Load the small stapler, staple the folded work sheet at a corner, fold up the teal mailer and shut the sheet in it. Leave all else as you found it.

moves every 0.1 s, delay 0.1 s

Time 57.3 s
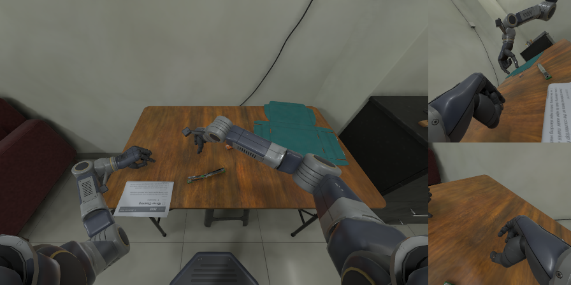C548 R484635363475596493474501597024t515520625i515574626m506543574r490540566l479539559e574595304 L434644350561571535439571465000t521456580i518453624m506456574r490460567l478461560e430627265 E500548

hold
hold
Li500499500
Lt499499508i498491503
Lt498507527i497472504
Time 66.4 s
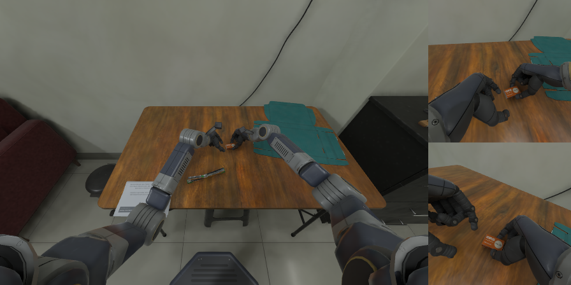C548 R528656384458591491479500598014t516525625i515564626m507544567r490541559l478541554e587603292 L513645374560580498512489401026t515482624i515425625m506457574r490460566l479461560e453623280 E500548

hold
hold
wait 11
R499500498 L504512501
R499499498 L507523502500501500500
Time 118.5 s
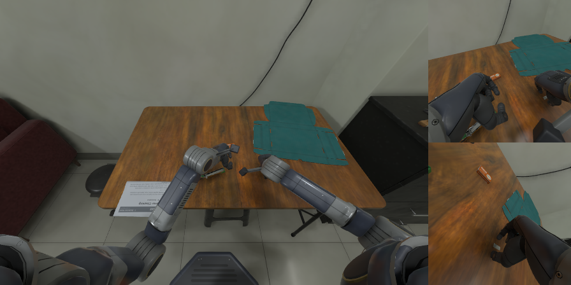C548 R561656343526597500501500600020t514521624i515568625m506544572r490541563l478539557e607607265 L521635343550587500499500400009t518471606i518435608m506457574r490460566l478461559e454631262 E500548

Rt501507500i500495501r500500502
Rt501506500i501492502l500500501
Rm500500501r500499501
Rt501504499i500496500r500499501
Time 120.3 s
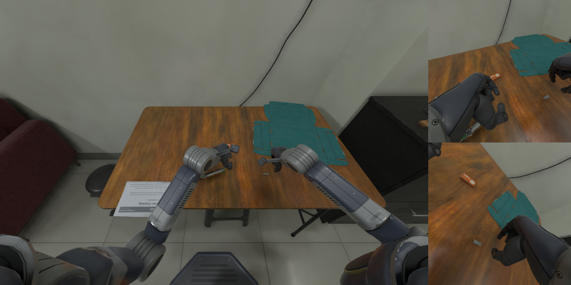C548 R575641343508600500501500600013t515527624i515567625m506543574r490540566l479539560e617600251 L521635343550587500499500400009t518471606i518435608m506457574r490460566l478461559e454631262 E500548

R548487499500500519500
R547488499500500519500
R545488499500500518500
R538489499501500515500
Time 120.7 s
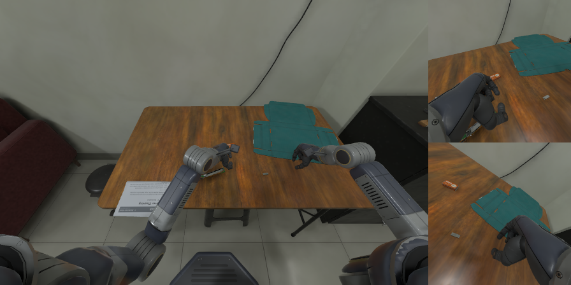C548 R595636343480598500501500600013t515527624i515567625m506543574r490540566l479539560e620597240 L521635343550587500499500400009t518471606i518435608m506457574r490460566l478461559e454631263 E500548

R529491499501499512500e502497499
R515495499500499507500
hold
R498499499
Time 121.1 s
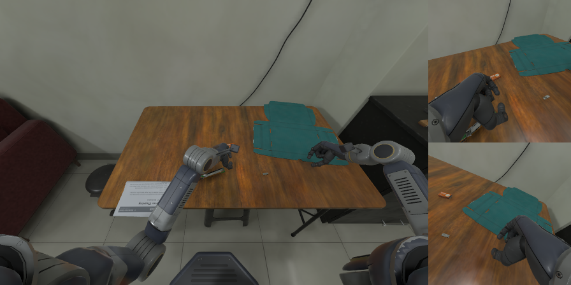C548 R606633343465594500500500600013t515527624i515567625m506543574r490540566l479539560e620596240 L521635343550587500499500400009t518471606i518435608m506457574r490460566l478461559e454631263 E500548

hold
hold
hold
R499500499
R499500499
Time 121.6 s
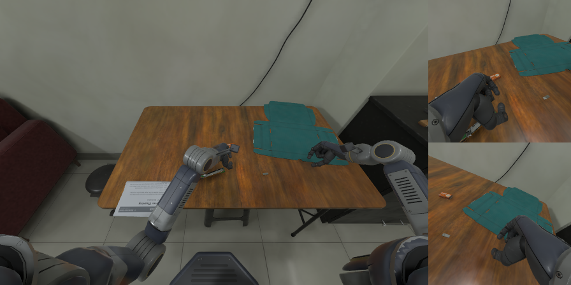C548 R605633343465594500500500600013t515527624i515567625m506543574r490540566l479539560e620597240 L521635343550587500499500400009t518471606i518435608m506457574r490460566l478461559e454631263 E500548

hold
hold
L512505499500499504500
L527511498500498509500
L537515498500497512500
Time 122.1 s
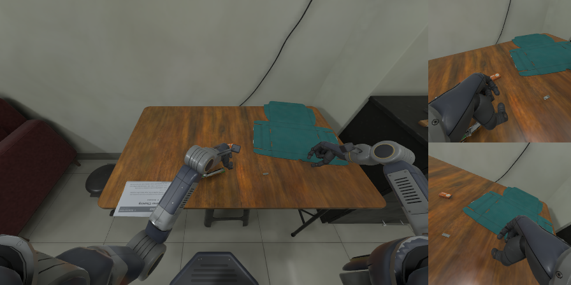C548 R606633343465594500500500600013t515527624i515567625m506543574r490540566l479539560e620597240 L523636343548588500500500400009t518471606i518435608m506457574r490460566l478461559e455630264 E500548

L543517498500496514500
L545518498500496515500
R499499499 L545518498500497515500
L544518498499497514500
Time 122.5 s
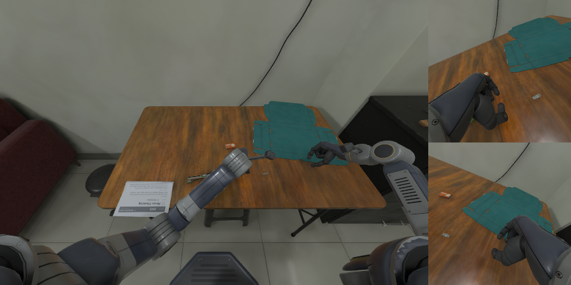C548 R605633343465594500500500600013t515527624i515567625m506543574r490540566l479539560e620597240 L543645343526597501506500400009t518471606i518435608m506457574r490460566l478461559e471622277 E500548

L542517498499496513500
L535515498500497512500
L527512498500498509500
L514507499500499505500
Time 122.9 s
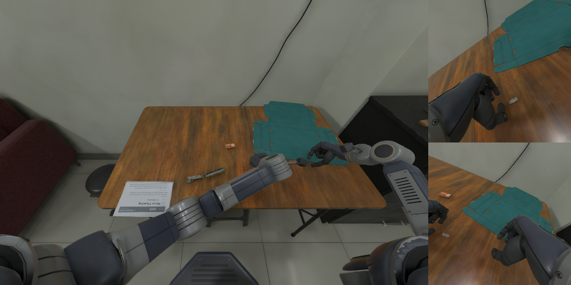C548 R605633343465594500500500600013t515527624i515567625m506543574r490540566l479539560e620597240 L558652342508600501510500400009t518471606i518435608m506457574r490460566l478461559e485611281 E500548

hold
hold
hold
hold
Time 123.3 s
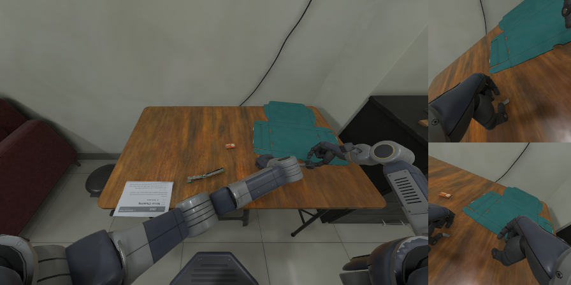C548 R605633343465594500500500600013t515527624i515567625m506543574r490540566l479539560e620597240 L562654342503600501511501401009t518471606i518435608m506457574r490460566l478461559e491607282 E500548

hold
L499499498
hold
hold
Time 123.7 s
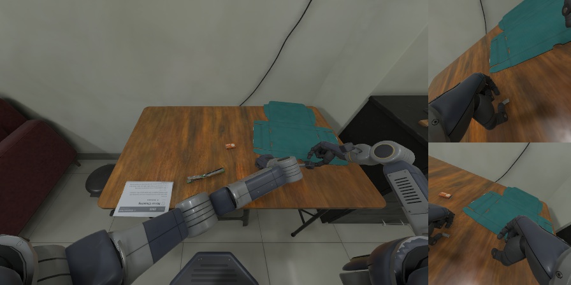C548 R605633343465594500500500600013t515527624i515567625m506543574r490540566l479539560e620597240 L562654342503600501511501401009t518471606i518435608m506457574r490460566l478461559e491607282 E500548

hold
L499509499
L499517499500499500500
L499515499
L499509499
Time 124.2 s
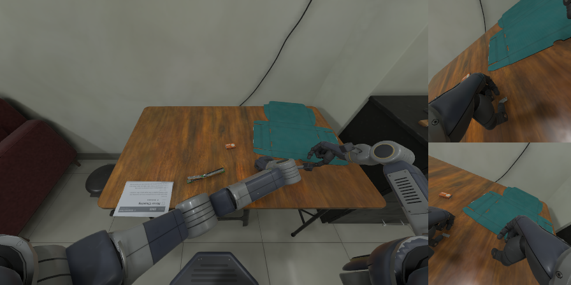C548 R605633343465594500500500600013t515527624i515567625m506543574r490540566l479539560e620597240 L562658342503600501511500401009t518471606i518435608m506457574r490460566l478461559e491607281 E500548

L499506499
L499505499
L499504499
Lt500499500
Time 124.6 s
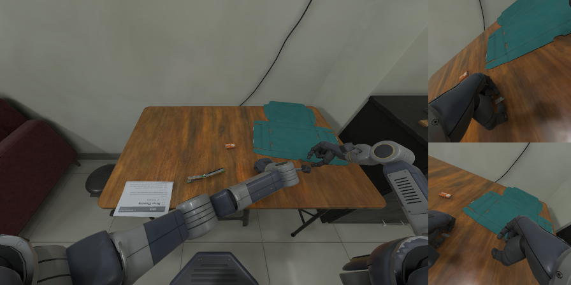C548 R605633343465594500500500600013t515527624i515567625m506543574r490540566l479539560e620597240 L562661342503600501512501401009t517471606i518436607m506457574r490460566l478461559e492607281 E500548

Li500501500
Lt500498500i500502500m500500498r500500498l501500498
Lm500500497r500500497
Lm500500497l501500497
Lm500500497r500500497
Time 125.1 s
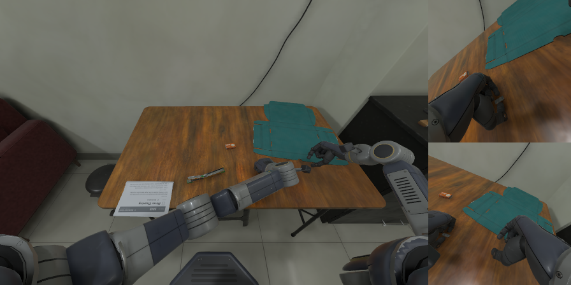C548 R605633343465594500500500600013t515527624i515567625m506543574r490540566l479539560e620597240 L562661343504600501512501401007t517469605i518437607m506457570r490460562l479461556e492607281 E500548

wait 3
Lt501499500i500501500m500499499r500499499l500499499
hold
hold
Lt500499500i500502500
L498502498m500500499r500499499l500500499
Lt500499500
Lt500499500i500502500m500500499r500499499
Lm500500499r500500499
Lt500499501
Lt500499501
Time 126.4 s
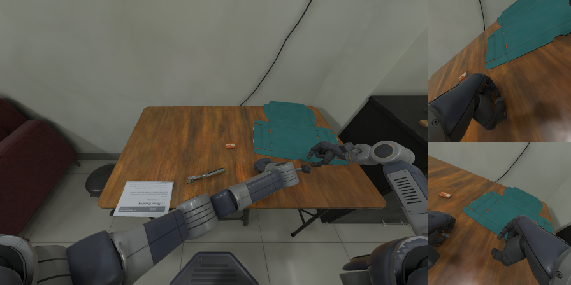C548 R605633343465594500500500600013t515527624i515567625m506543574r490540566l479539560e620597240 L562661342503600501512501401003t518466605i518440606m507456567r490458559l478460554e491607281 E500548

Li500501501
Lt500499500
Lt500499500i500501500
Lt500498500i500502500
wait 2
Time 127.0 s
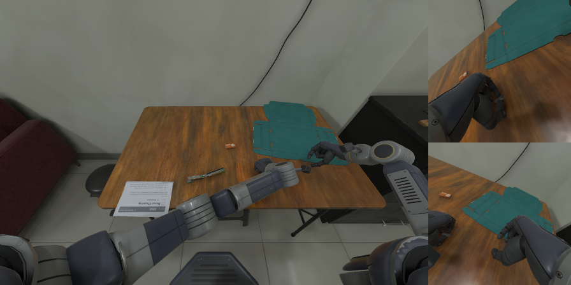C548 R605633343465594500500500600013t515527624i515567625m506543574r490540566l479539560e620597240 L562661342503600501512501401001t518465605i518441606m507456566r490458559l478460554e491607281 E500548

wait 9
Lt500499500i500502500m500500499r500500499l500500499
Ll500499499
Lt500498500m500500499r500499499
Lr500499499
Li500502500m500500499l501500499
hold
hold
L498499498
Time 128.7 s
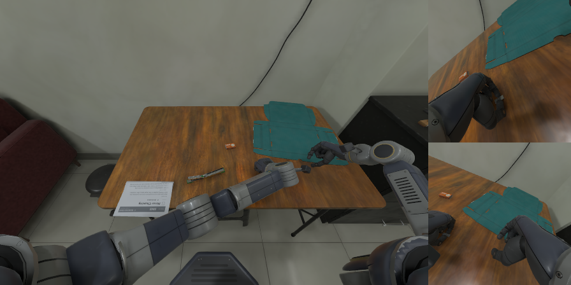C548 R605633343465594500500500600013t515527624i515567625m506543574r490540566l479539560e620597240 L562661343503600501512501401000t518463605i519442606m507456565r490458558l479459552e491607281 E500548

L498496498l500500501
L499494499m500500501r500500501
L499493499
L499494499i500501500m500500502r500501501l500501501
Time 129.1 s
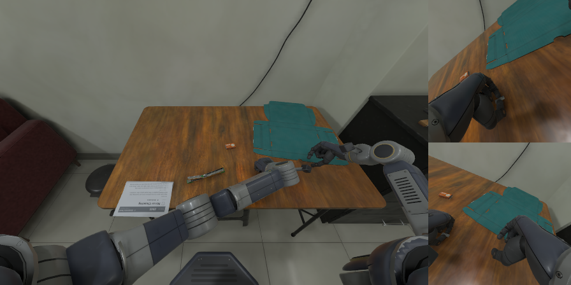C548 R605633343465594500500500600013t515527624i515567625m506543574r490540566l479539560e620597240 L562659342503600501512501401000t518463606i519443607m507456565r490458558l478459553e491607281 E500548

hold
Lr500501501
Lm500500501l501500501
L499497499
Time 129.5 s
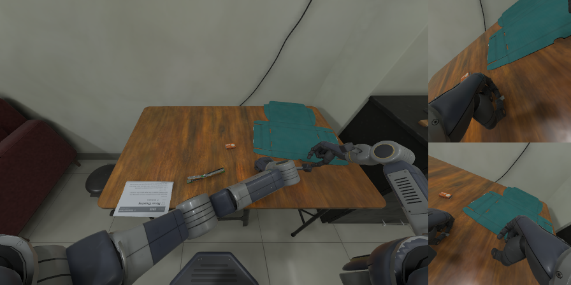C548 R605633343465594500500500600013t515527624i515567625m506543574r490540566l479539560e620597240 L562658342503600501512500401000t518463606i518442607m507456567r490459559l478460554e491607281 E500548

L499485499m500500501
L497472499
L489467499
L478470498500499502500r500500501
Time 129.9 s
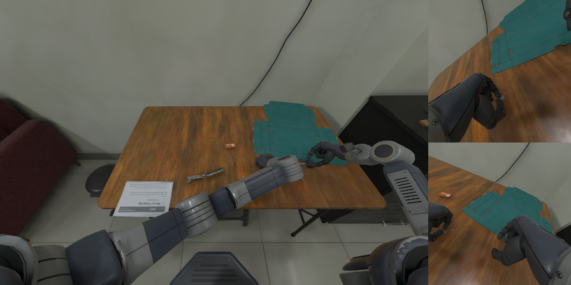C548 R605633343465594500500500600013t515527624i515567625m506543574r490540566l479539560e620597240 L560648342503600501512501401000t518463606i518442607m507456567r490459560l479460554e489608282 E500548

L465481496499497503500
L454493496499497504500t500499500
L449499496499497504500
L449500495499497504500i500502499e470517496
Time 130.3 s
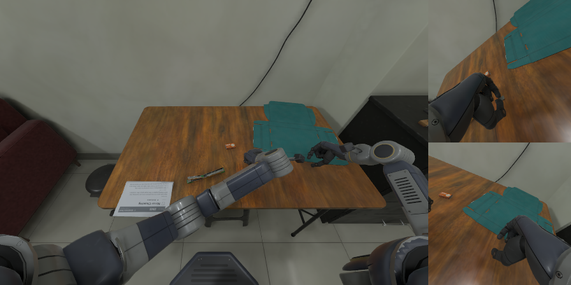C548 R605633343465594500500500600013t515527624i515567625m506543574r490540566l479539560e620597240 L542643341498600500516500401000t518463606i518442607m507456567r490459561l479460554e478616281 E500548

L450500495499497505500
L450500496499497505500
L450500496499497505500
L450499495499496504500
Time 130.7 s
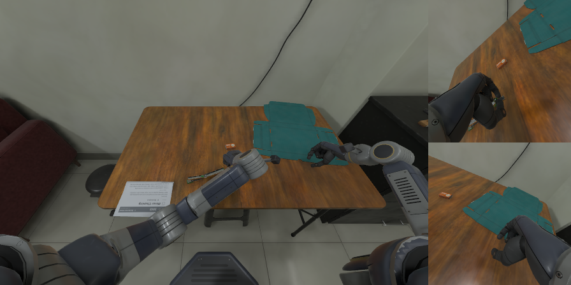C548 R605634343465594500500500600013t515527624i515567625m506543574r490540566l479539560e620597240 L522644339493600499520500402000t518463606i519443607m507456567r490459561l479460554e469621278 E500548

L451499495499496504500
L451499496499497505500
L450499496499497505500
L451500496499497504500
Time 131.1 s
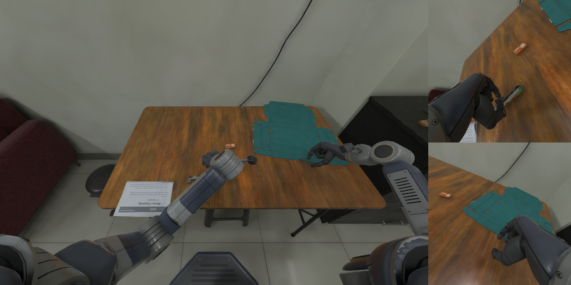C548 R606634343465594500500500600013t515527624i515567625m506543574r490540566l479539560e620597240 L497643337486599496525500403000t518463606i519443607m507456567r490459561l479460554e457628269 E500548

L457503496499497504500
L465508496499498503500t500498499
L478515497500499502500
L489519498
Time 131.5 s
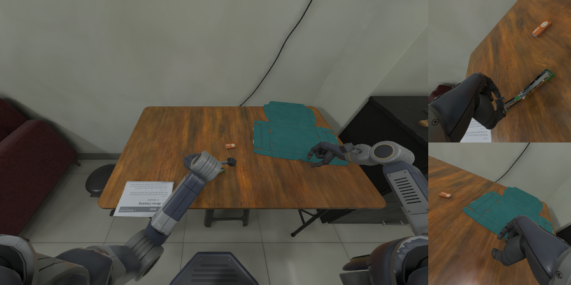C548 R606634343465594500500500600013t515527624i515567625m506543574r490540566l479539560e620597240 L483646336482598495528500404000t518463606i519443607m507456567r490459561l479460554e452631263 E500548

L496513498
hold
hold
hold
L500501499498499503500
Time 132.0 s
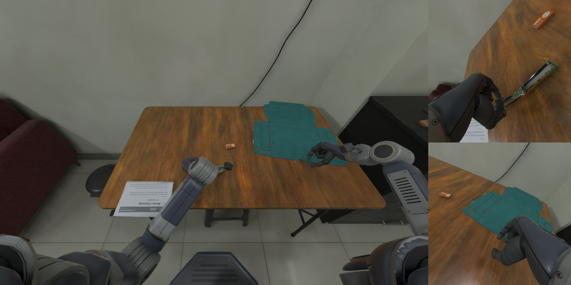C548 R606634343465594500500500600013t515527624i515567625m506543574r490540566l479539560e620597240 L481650336482598495528500404000t518463606i519443607m507456567r490459561l479460554e451632258 E500548

L501502499495499507500
L502503499494500509500
L501503499493499509500
L501503499494499508500
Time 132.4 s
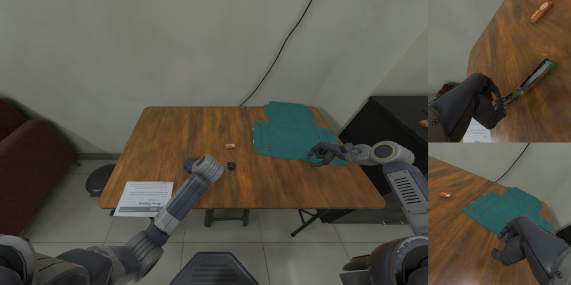C548 R606634343465594500500500600013t515527624i515567625m506543574r490540566l479539560e620597240 L482651335473596489529497404000t518463606i519443607m507456567r490459561l479460554e452631263 E500548

L500502499495500507500
L500502498
L499502498
hold
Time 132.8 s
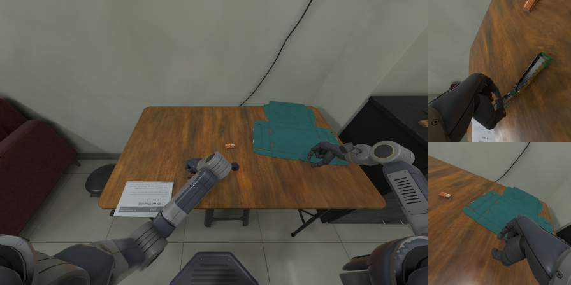C548 R606634343465594500500500600013t515527624i515567625m506543574r490540566l479539560e620597240 L482652335464591482530493405000t518463606i519443607m507456567r490459561l479460554e455629268 E500548

L498501500
hold
L499501500
hold
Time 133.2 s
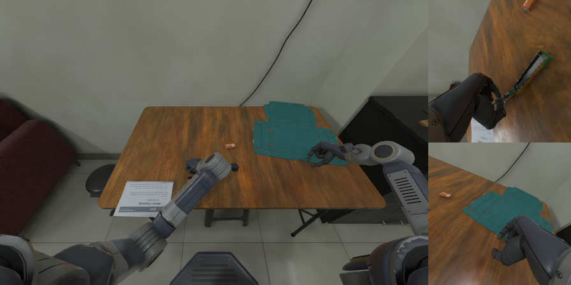C548 R606634343465594500500500600013t515527624i515567625m506543574r490540566l479539560e620597240 L481653335464591482530493405000t518463606i519443607m507456567r490459561l479460554e454629267 E500548

L499500500
L498500499502500495500
L497501499503500490500
L497501498504500486500
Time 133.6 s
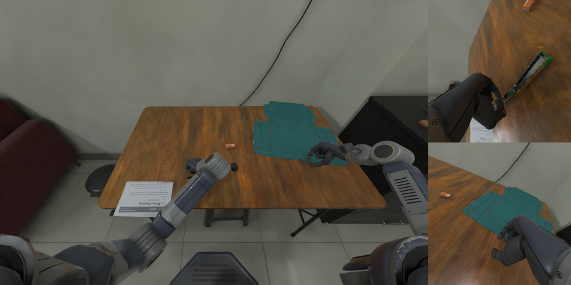C548 R606634343465594500500500600013t515527624i515567625m506543574r490540566l479539560e620597240 L481654335469594483530493405000t518463606i519443607m507456567r490459561l479460554e453630264 E500548

L497500498505500484500
L497500498504500486500
L497500499503500489500
L498500500502500494500
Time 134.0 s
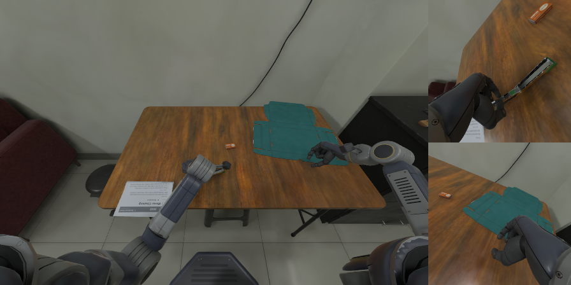C548 R606634343465594500500500600013t515527624i515567625m506543574r490540566l479539560e620597240 L481654335487599489529493404000t518463606i519443607m507456567r490459561l479460554e451632258 E500548

hold
hold
Li500501500
Lt500499500
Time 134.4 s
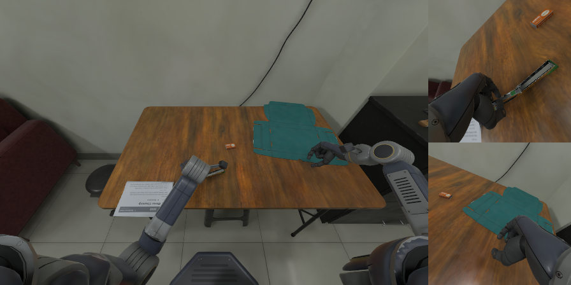C548 R606634343465594500500500600013t515527624i515567625m506543574r490540566l479539560e620597240 L481654335493599490528493404000t518463606i519443607m507456567r490459561l479460554e450633256 E500548

Lt500501500i500499500
Lt500503500i500498499
Lt500504501i500496500
Lt500506500i499494500m500500502r500500502l500500502
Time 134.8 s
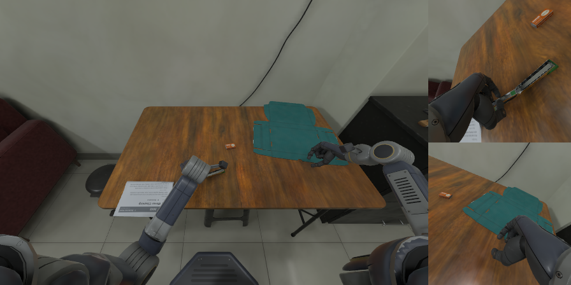C548 R606634343465594500500500600013t515527624i515567625m506543574r490540566l479539560e620597240 L481654335492599490528493404002t518466606i518441607m507456568r490459561l479460554e450633256 E500548

Lt500505500i499495501m500500505l500501503
Lm500500505l500502503
Lm500500504r500500502l500501503
hold
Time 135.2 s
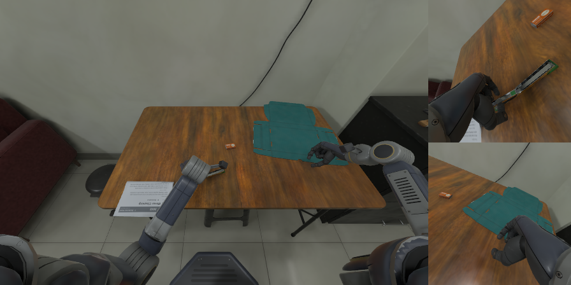C548 R606634343465594500500500600013t515527624i515567625m506543574r490540566l479539560e620597240 L481654335492599490528493404009t518470606i518436608m507456573r490459563l479461558e450633256 E500548

Lr499500502
hold
Lr500501501
Lm500500501r500501501
hold
L499499499r500500501
L499495499
L499491499501500501500
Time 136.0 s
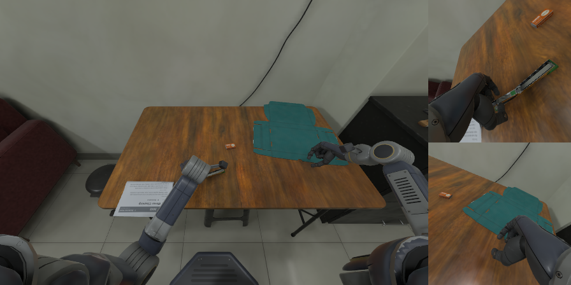C548 R606634343465594500500500600013t515527624i515567625m506543574r490540566l479539560e620597240 L481654335492599490528493404009t518470606i518436608m507456574r490460566l478461559e450633256 E500548

L498489499502500503500
L496487499502500505500
L495486499502500507500
L496487499503501507500
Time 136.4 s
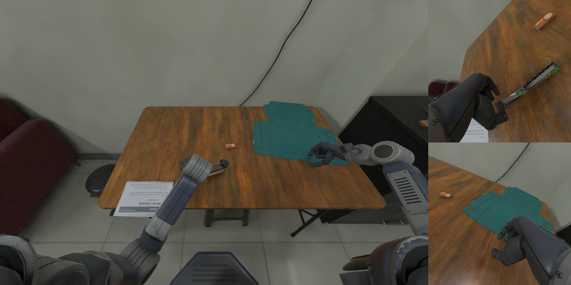C548 R606634343465594500500500600013t515527624i515567625m506543574r490540566l479539560e620597240 L480649335487599493529497404009t518470606i518436608m507456574r490460566l478461559e451632258 E500548

L497492499
hold
hold
hold
R489500499500499499500t500493500i500507500 L497500498502504499500
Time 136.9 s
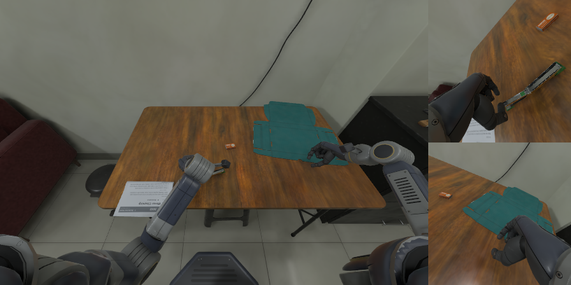C548 R606634343465594500500500600013t515527624i515567625m506543574r490540566l479539560e620597240 L479646335482598495528500404009t518470606i518436608m507456574r490460566l478461559e451632259 E500548

R478501499 L495500497505508497500
R469502500501498499500 L493500496507512495500
R465503500501497499500e498504504 L492500495508514494500
R463503500500496499500 L492500495508515494500
